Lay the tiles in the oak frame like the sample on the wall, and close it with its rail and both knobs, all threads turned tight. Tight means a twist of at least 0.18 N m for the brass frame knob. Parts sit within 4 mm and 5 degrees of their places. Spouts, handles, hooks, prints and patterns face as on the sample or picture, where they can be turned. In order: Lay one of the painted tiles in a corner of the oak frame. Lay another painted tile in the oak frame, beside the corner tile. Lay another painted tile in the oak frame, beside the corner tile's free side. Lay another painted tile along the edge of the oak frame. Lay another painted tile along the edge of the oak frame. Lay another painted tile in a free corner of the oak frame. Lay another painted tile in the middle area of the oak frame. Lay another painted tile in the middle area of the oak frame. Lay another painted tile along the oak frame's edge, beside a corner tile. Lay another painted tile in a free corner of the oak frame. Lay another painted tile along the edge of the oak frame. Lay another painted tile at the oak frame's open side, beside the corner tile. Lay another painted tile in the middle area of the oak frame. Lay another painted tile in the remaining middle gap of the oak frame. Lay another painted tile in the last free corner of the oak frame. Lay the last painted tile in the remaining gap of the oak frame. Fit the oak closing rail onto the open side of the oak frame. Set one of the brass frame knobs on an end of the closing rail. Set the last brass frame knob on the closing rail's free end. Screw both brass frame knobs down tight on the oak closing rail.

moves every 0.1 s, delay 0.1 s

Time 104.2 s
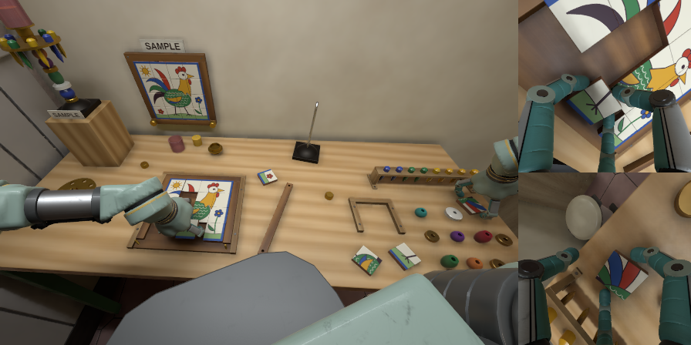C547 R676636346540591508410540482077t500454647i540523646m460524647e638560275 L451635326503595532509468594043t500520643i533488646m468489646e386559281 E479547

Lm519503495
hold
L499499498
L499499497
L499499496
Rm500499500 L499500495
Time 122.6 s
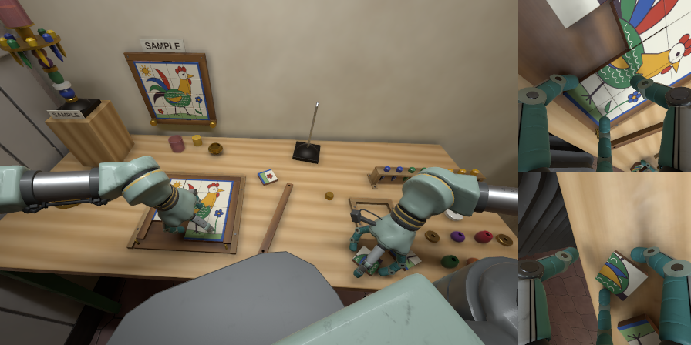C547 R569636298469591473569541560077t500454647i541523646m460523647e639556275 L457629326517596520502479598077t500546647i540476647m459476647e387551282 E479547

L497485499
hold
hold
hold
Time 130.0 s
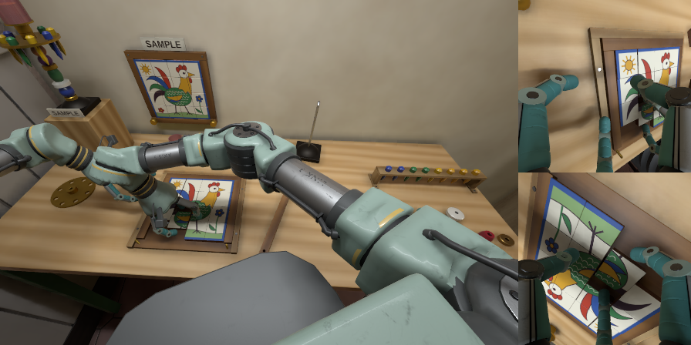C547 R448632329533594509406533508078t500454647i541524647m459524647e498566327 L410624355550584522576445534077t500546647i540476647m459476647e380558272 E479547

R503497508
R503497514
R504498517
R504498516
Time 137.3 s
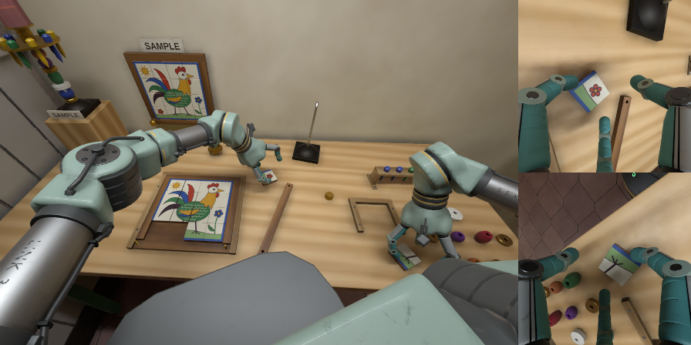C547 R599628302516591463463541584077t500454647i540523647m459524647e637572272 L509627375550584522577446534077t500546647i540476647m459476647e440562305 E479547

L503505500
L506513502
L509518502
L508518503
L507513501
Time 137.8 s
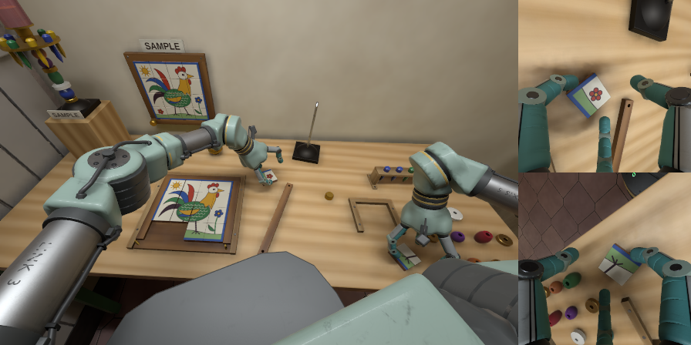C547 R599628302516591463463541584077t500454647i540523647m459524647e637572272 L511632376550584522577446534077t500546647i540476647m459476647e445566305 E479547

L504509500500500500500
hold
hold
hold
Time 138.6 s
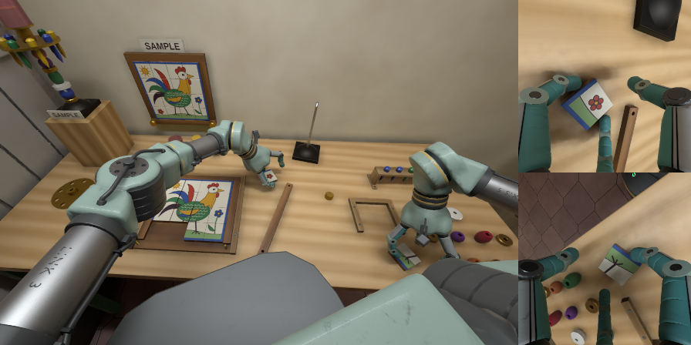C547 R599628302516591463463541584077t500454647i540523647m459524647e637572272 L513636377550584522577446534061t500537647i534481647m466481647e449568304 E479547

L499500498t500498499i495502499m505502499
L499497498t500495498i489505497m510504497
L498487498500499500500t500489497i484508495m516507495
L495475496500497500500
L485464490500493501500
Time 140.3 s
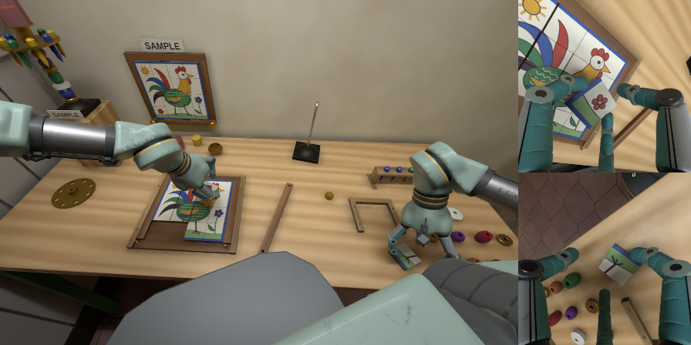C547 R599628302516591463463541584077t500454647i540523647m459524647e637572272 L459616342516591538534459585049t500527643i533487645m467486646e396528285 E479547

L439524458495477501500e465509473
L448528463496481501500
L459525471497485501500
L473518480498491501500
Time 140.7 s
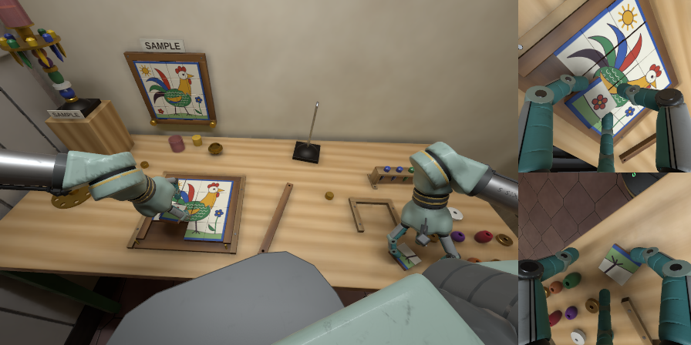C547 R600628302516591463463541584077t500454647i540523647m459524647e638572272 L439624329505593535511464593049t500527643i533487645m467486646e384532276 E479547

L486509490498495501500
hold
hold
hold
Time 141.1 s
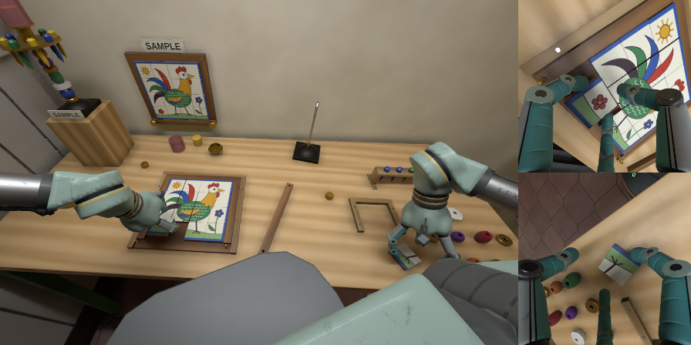C547 R600628302516591463463541584077t500454647i540523647m459524647e638572272 L434628325502594534505466594049t500527643i533487645m467486646e383534275 E479547

hold
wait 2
L499499500
hold
hold
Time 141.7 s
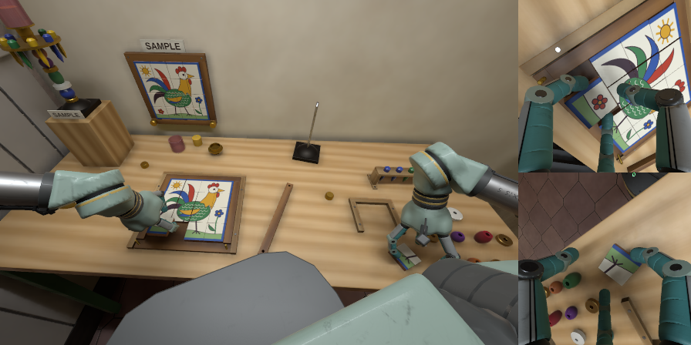C547 R600628302516591463463541584077t500454647i540523647m459524647e638572272 L434628326502594534505466594049t500527643i533487645m467486646e383534275 E479547

hold
R501505496 L500503498503499500500t500503501i489501498m511501498
R502512494 L501508498505498500500t500501501i487502497m513502497
R502518493 L501512498t500500501i485502496m514503496
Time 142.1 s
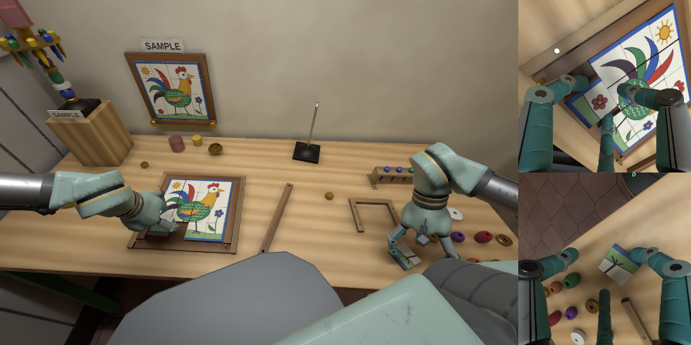C547 R600630301516591463463541584077t500454647i540523647m459524647e637573271 L434629326502593536505464593050t500528644i533487646m467486646e382535275 E479547

R502517493 L500512498t500498499i485503496m515503496
R502513495 L500511499t500498499
R501509496 L500510500
L500508501
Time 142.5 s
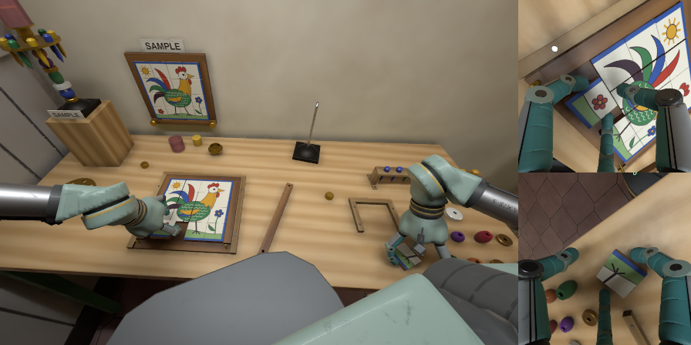C547 R601635300516591463463541584077t500454647i540523647m459524647e637576269 L434634326501593537504463593049t500526643i533487645m467486646e382540276 E479547

R500501498 L499505501
hold
Ri501500500
hold
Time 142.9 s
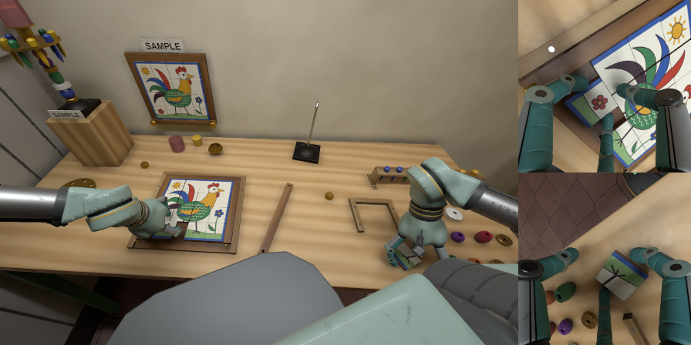C547 R601636300516591463463540584077t500454647i540523647m460523647e637576268 L434635326501593538504462593049t500526643i533487645m467486646e382541276 E479547

hold
R500500499t500508500i492496500m507496500 L500498499t500502501i488503497m512503497
R500501499t500512500i489494500m510494500 L500497499t500509502i496499499m504499499
R500502499t500512500m510494500 L500494499t500517503i505493501m495493501
Rt500502499i497499499m503499499 L500492498500500502500t500518502i508492501m492492501e506491504
Rt500502499i494498498m506498499 L501491497500500506500i508491501m492491501
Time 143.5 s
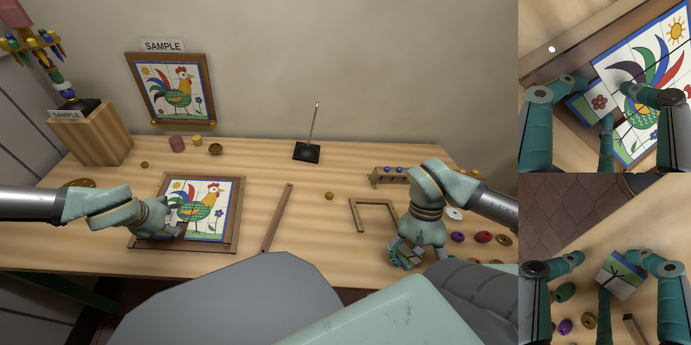C547 R601636300516591463463540584059t500465647i533518647m466518647e637576268 L434635326501593538504462593061t500538646i535484646m465483646e382540276 E479547

R500498498t500505498i488495496m512495497 L502492495501500510500i505494500m495494500
R499488498500499499500t500509498i485493496m515493496 L501494495501500511500i501497500m499497500
R494477500500497500500t500507498 L497496495501500510500
R477466508501492500500 L490497498500500506500
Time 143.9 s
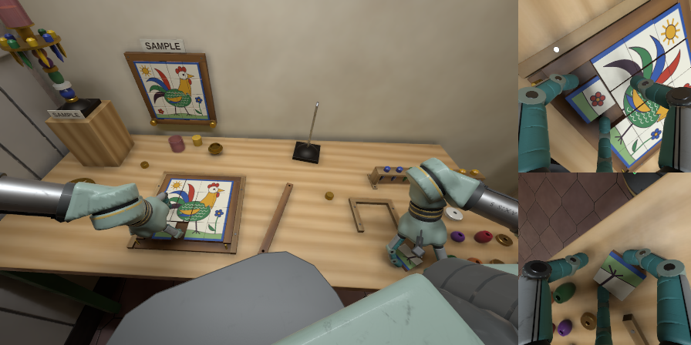C547 R601635300517591463463541584052t500470645i532515646m466515646e637575269 L434632325492592538508462592077t500546646i541477646m459476647e388536281 E479547

R462464514501487500500e493471553 L485498500
R464471514501487500500e491468553 L485499501e491503492
R476482508500491500500e493471537 Lm500501500e493505494
R488491503500496501500e496480519 L496499500
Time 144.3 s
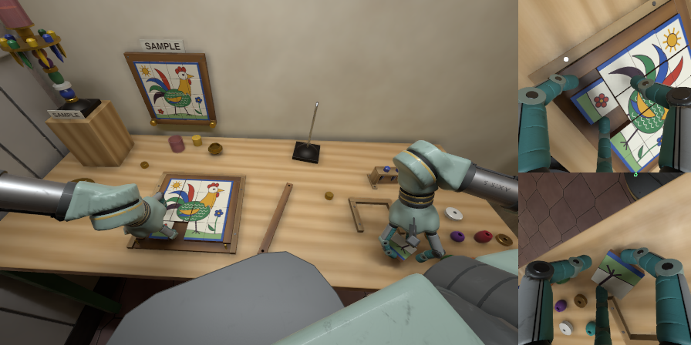C547 R591625304522592466452540578050t500472644i532513646m466514646e635565284 L430632325488592538509463592077t500546646i541477646m459476647e386536279 E479547

R492495502500497501500e496485515 L499498499
R492496502500497501500 L499498499
R492495502
R493495501501498500500e496487511 L497499499
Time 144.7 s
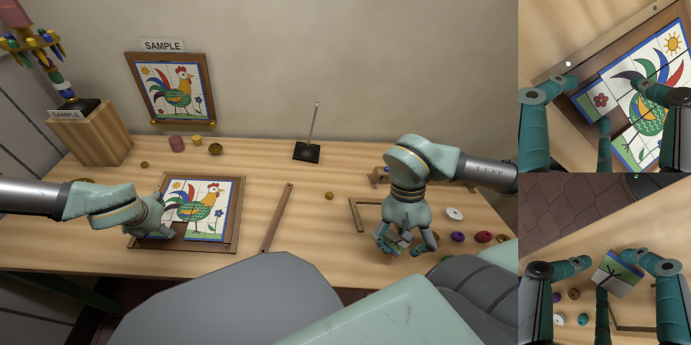C547 R587623305522592467449540576050t500472644i532513646m466514646e634560290 L429632326488592538509463592077t500546646i541477646m459477647e385536278 E479547

R494494500501498500500e497501506 L497499499
R494495501501497500500e495514506 L497499499
R492495502500497500500
R491495502500496500500 L498499500e498504499
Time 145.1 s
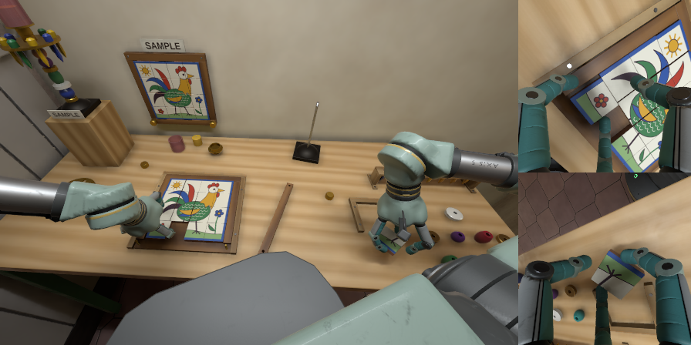C547 R585622306523592468447539575050t500472644i532513646m466514646e633562292 L429632326488592538509463592077t500546646i541477646m459477647e385536278 E479547

R491495502 L498499500
R491495502500497500500 L497499500
R492495502500497500500
R492495502500497500500 L498499499
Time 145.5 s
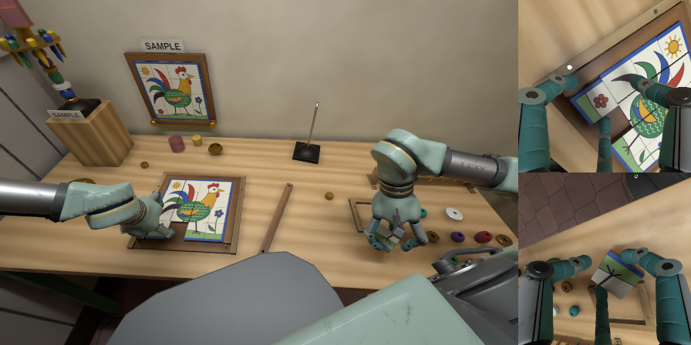C547 R582621307524592469444540573050t500472644i532513646m466514646e630567295 L428632326488592538509463592077t500546646i541477646m459477647e384537277 E479547

R492495502501497501500 L498499499
R487495503501495501500 L497499499
R479493504501492501500
R471492506500489500500 L497499499
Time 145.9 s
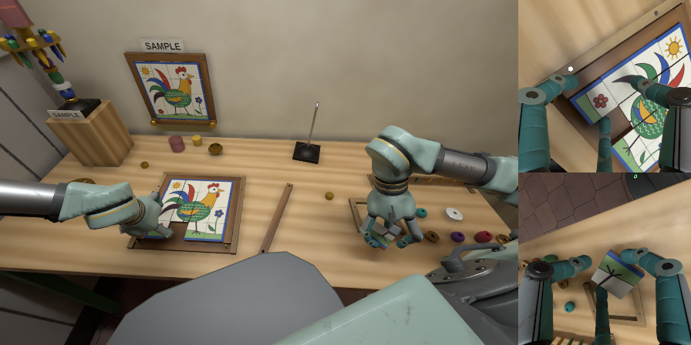C547 R579620308525592470440539570050t500472644i532513646m466514646e627571299 L428632326488592538509463592077t500546646i541477646m459477647e384537277 E479547

R466491508501487500500 L497499500
R462491509501486500500
R454491509501483501500 L498498499
R446491510501480501500 L499497499m502500500
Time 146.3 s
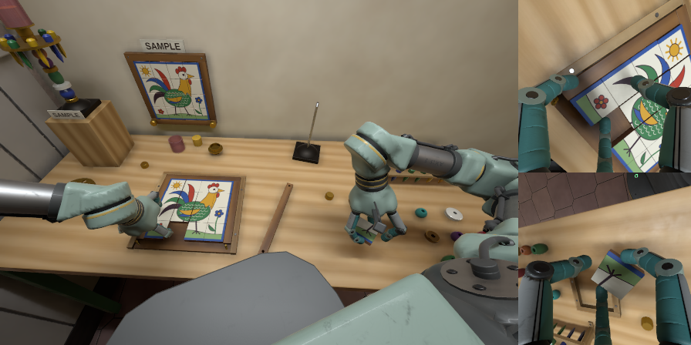C547 R567618311529592475430538561050t500472644i532513646m466514646e616574313 L427632326488592538509463592078t500546646i541477646m458477647e383537276 E479547

R437491510501476502500e434492558 L501493499m503500500
R430492511501474502500e425484558 L503488499
R426494510501473502500e418481552 L502481499500504500500
R424496509501474502500e416475545 L498476499498509500500
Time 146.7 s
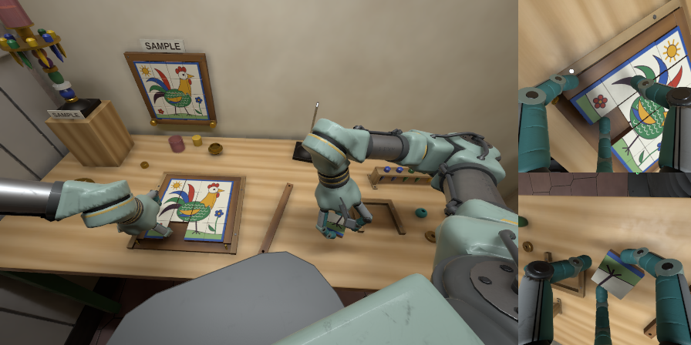C547 R546615316533593485416537539050t500472644i532513646m466514646e592570333 L428629326488592538509463592077t500546646i540477646m460476647e384534276 E479547

R425497508500476502500e416477534 L488470501496519499500m500501500
R427498507500478502500e421480525 L480468502493529499500m499500500
R432499505500483501500e427489516 L474469504493535499500
R438500504501488501500e435496509 L473475505493537500500
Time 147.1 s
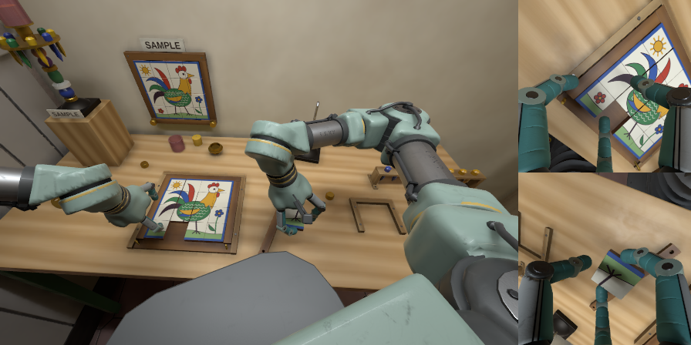C547 R521615319535594495408535514050t500472644i532513646m466514646e564563343 L424620327497594534530468590077t500546646i540477646m460477647e380524267 E479547

R443501503500493501500e443500504 L473482505493536501500
R444502502500496501500 L473488504493536502500e489505487
R443503502 L472492504493537503500e486518490
R440505500 L470496502492539504500e486527494
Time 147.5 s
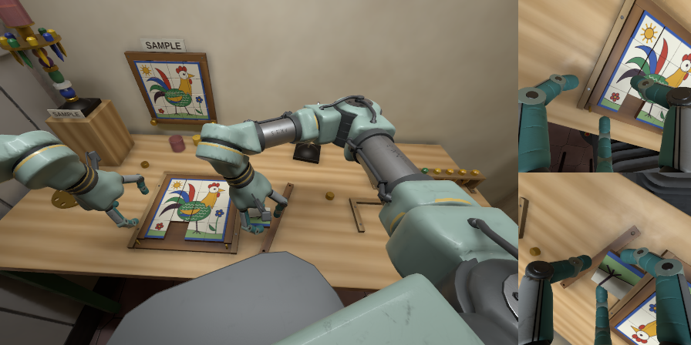C547 R501616321535594498407535505050t500472644i532513646m466514646e544563344 L415614329509596525565475571077t500546646i540477646m460477647e376523261 E479547

R436506499 L466499502492542505500e491526500
R432509497e436497486 L464502502493545506500e497522506
R429514495 L462507502494547508500e502517511
R428518492 L461513501495549509500
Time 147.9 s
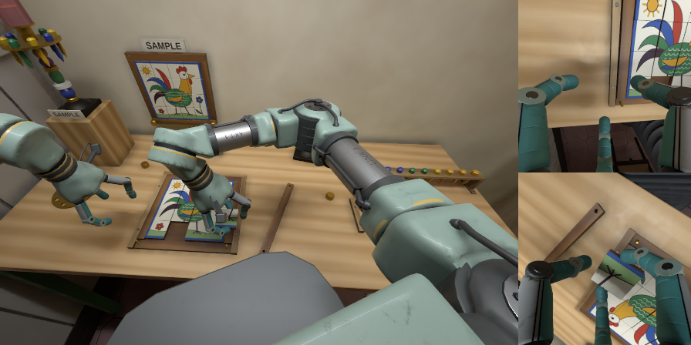C547 R479618321535593498407536505050t500472644i532513646m466514646e523562339 L403615329513599511593484534077t500546646i540477646m460477647e374531261 E479547

R430522489 L462521500496548510500e505518515
R436523487 L465527500497546510500e504522514
R448521488 L472528500498538509500e503523512
R462515491 L479523500499528507500
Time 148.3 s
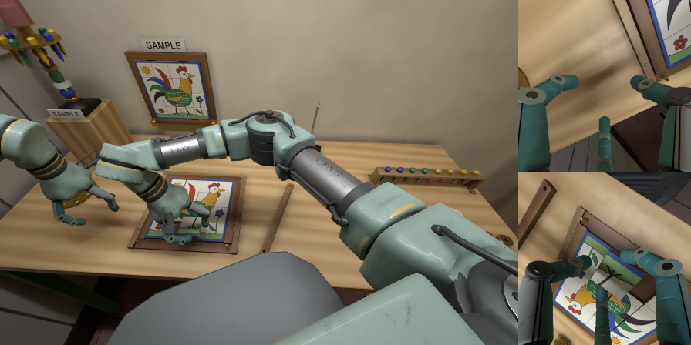C547 R455626317536593498407536505050t500472644i532513646m466514646e501566329 L390623329505600501598495480077t500546646i540477646m460477647e375537265 E479547

R479508495 L489514499500516504500
L496505499
hold
hold
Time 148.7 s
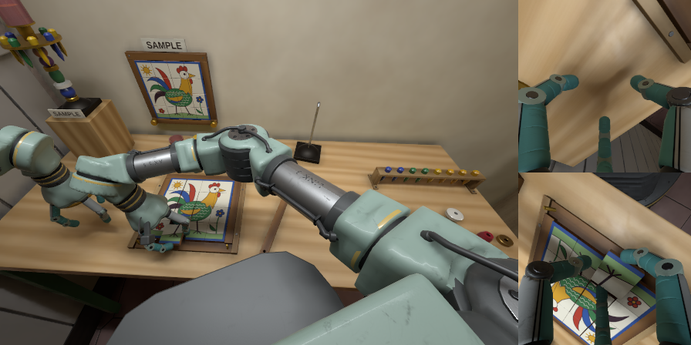C547 R447629316535594498407535505050t500472644i532513646m466514646e497567325 L386628329501600500592499462077t500546646i540477646m460477647e376539266 E479547

hold
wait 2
R502499500 L502499499
R503499500 L503499500
hold
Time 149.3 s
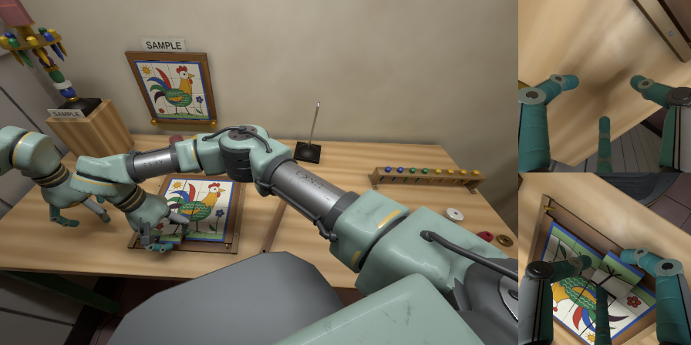C547 R447629316535594498406535505050t500472644i532513646m466514646e497567325 L386628329501600500592499462077t500546646i540477646m460477647e375539265 E479547

hold
hold
R501499499
R501502498500501502500t500498501i490499498m511499498
R500506498t500499500i487498497m514498497
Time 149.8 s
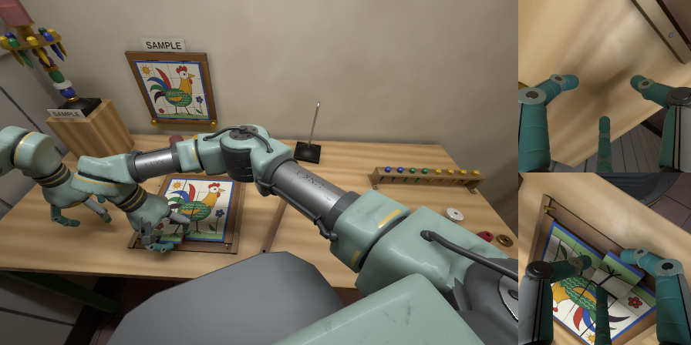C547 R448630316535594498406535505050t500472644i532513646m466514646e497567325 L386628330501600500592499462077t500546646i540477646m460477647e376539266 E479547

R501509498500501502500t500500499m514497497
R501511499t500501499
R501510499t500501500
R501508500
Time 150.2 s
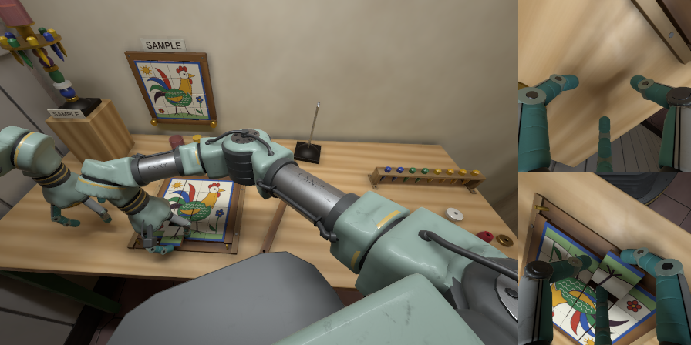C547 R447633316533594498406533506050t500472643i532513646m466514646e498570325 L386628330501600500592499462077t500546646i540477646m460477647e376539266 E479547

R501504499
R501502499
R501501499
hold
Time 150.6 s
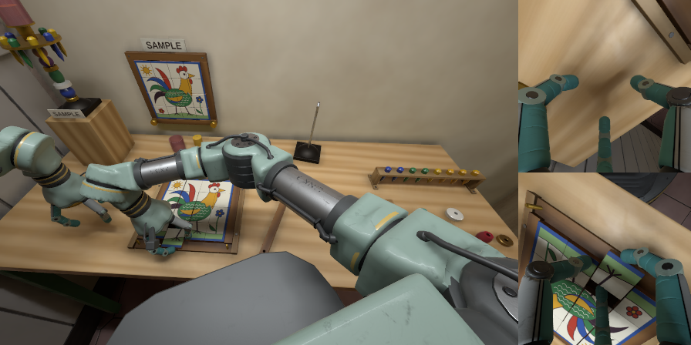C547 R447635316533594498406533506050t500472644i532513646m466514646e497572324 L386628330501600500592499462077t500546646i540477646m460477647e376539266 E479547

hold
L501498499
hold
Ri487497496m513497497 Lt500496500i496502500m504502500
R502498499t500495501i492499498m508499498 Lt500488500i490506500m510506500
R502497499t500487502i501505500m499504500 Li490506500m510506500
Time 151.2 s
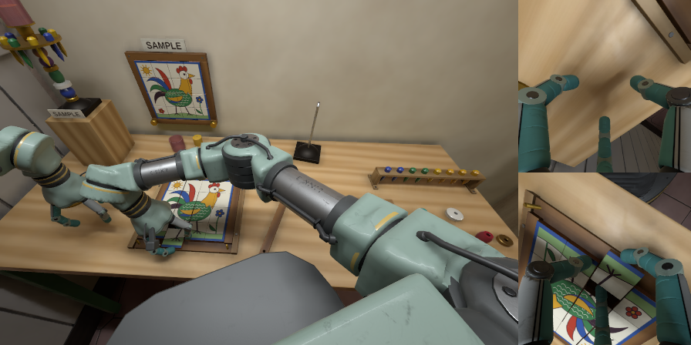C547 R447635316533594498406533506050t500472644i532513646m466513646e497572324 L386628330501600500592499462070t500543646i537478647m463478647e376539266 E479547

R502494499501500500500t500482503i508508501m493508501 Lt500489500i490506500m510506500
R502492499503500500500i509509501m492508501 Lt500498500i496502499m504502499
R502491498507500500500i508509501m494509501 Lt500494499i491505498m509505498
R502492497511500500500i503504500m498505500 Lt500500501i499500500m501501500
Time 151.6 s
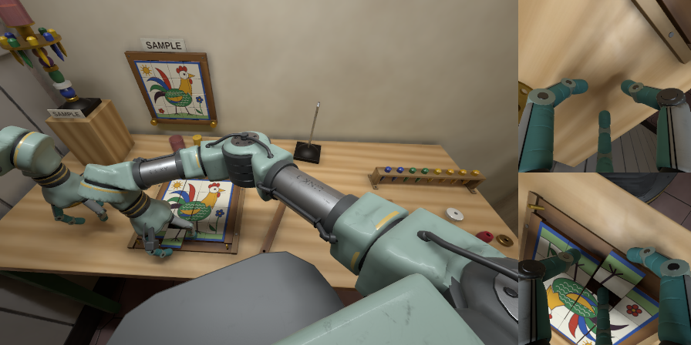C547 R447634315533594501406533507075t500455647i540522647m459521647e497570325 L386628330501600500592499462050t500533646i528484646m472484646e375539266 E479547

R503494498512500500500m500502500 Lt500495499i494503499m506503499
R503495501511500499500 Lt500500501i501499501m499499501
R504497508507500499500 Lt500496499i495503499m505503499
R503497515 Lt500501501i502499501m498499501
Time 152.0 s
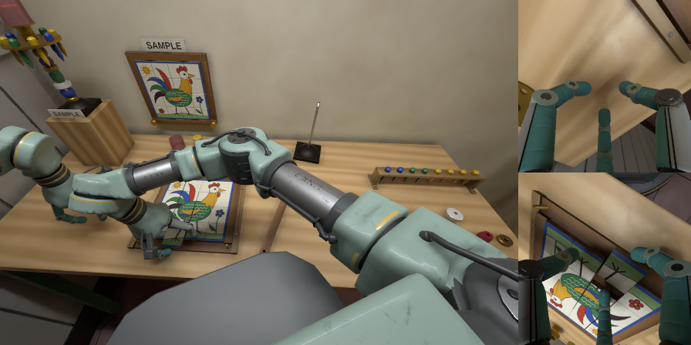C547 R448632316534593513406532511077t500454647i541523646m459523647e496568324 L386628330501600500592499462043t500530646i525485646m475485646e375539266 E479547

R504498519
R503498518i499500500
R503499512
R502499507
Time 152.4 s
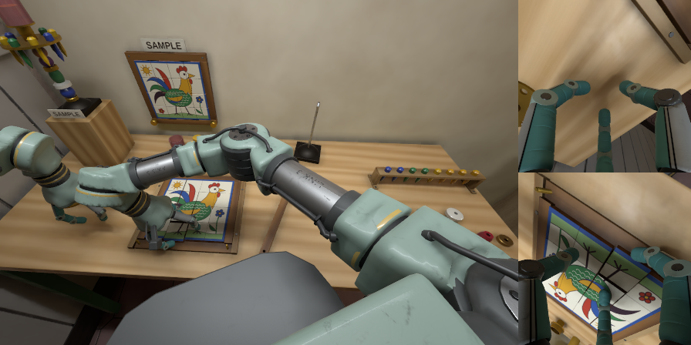C547 R449632322534593513406533512077t500454647i541523646m459523647e497566326 L386628330501600500592499462045t500531647i526485646m474485647e375539266 E479547

R502498503
R501496501 L502498499
R501492498 L507496499
R502487496 L515493500
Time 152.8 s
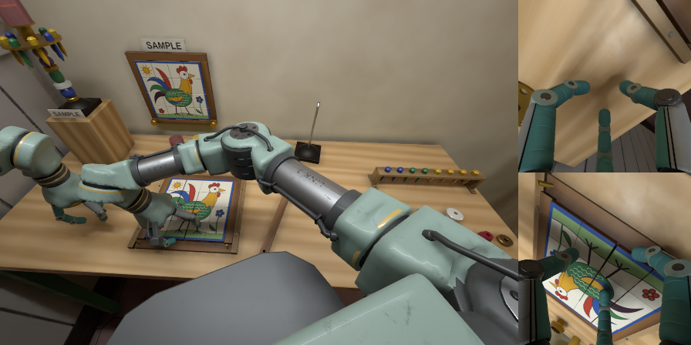C547 R449631323534593513406533512078t500454647i542524647m459523647e498566326 L386628330501600500592499462045t500531647i527484647m473485647e376539266 E479547

R507481497500499501500i497499500 L525488501
R516477500500496501500i499500500 L534485501
R533474507499491501500 L542482501
R550473512498485501500 L549481501
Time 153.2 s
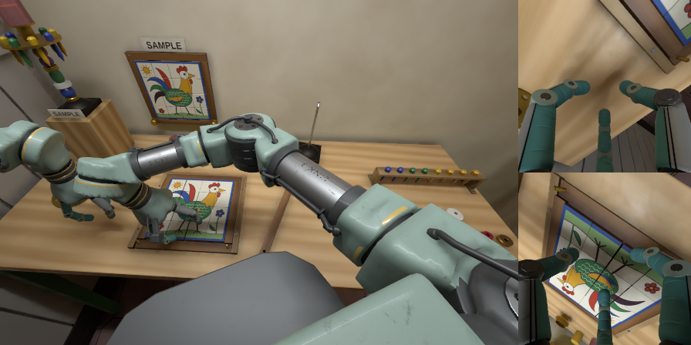C547 R453625323532593515405532507077t500454647i540523647m459523647e502561330 L396624330501600500592500462045t500531647i527484647m473485647e378536268 E479547

R564474518497481502500 L553482501
R571478519497477502500 L555484502
R573483520497476502500 L555488502
R574487520497474501500 L555490502
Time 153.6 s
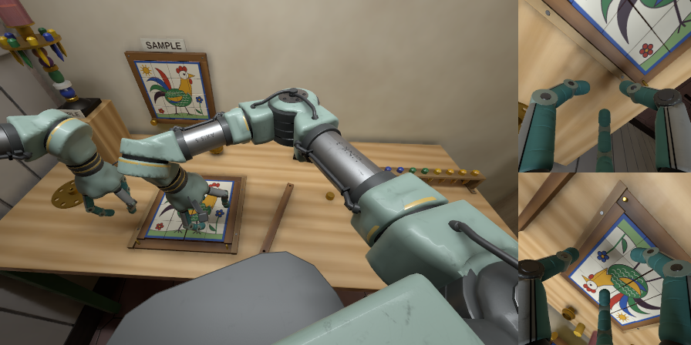C547 R475617329526595519406529483077t500454647i540523647m459523647e525554341 L414619331500600500592500462045t500531647i527484647m473485647e383531273 E479547

R574492521496473501500 L555492501
R574494521496472501500e588495507 L555494501
R573497520495472500500e591497500 L555495501
R572498520495472500500e592496492 L556496502
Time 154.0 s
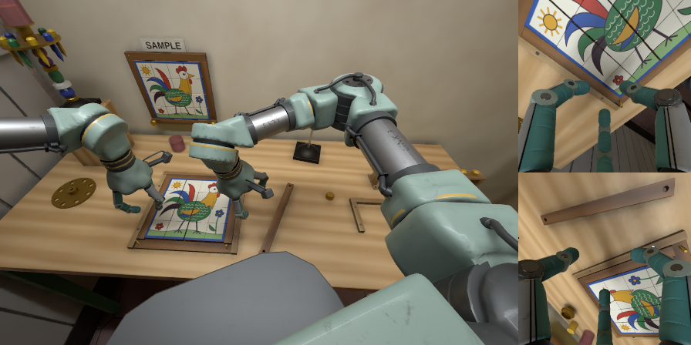C547 R499615337517596522416526452077t500454647i540523647m459523647e556551344 L432617331500600500592500462045t500531647i527484647m473485647e391530281 E479547

R572500521495472500500e590494483 L555497502500500500500
R572502521496472500500e591495475 L555498502
R571505520496472499500e585497469 L555500501
R570507519496473499500 L555499501
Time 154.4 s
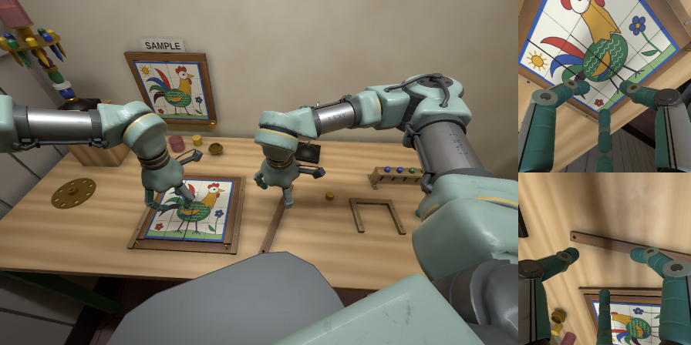C547 R523616344510597521437522426077t500454647i540523647m459523647e587550337 L451616332500600500592500462045t500531647i527484647m473485647e402530289 E479547

R569511519496474498500 L555499501
R567518518497475498500 L554502501
R564524517497477498500 L554502501
R558527515497479498500 L553503501
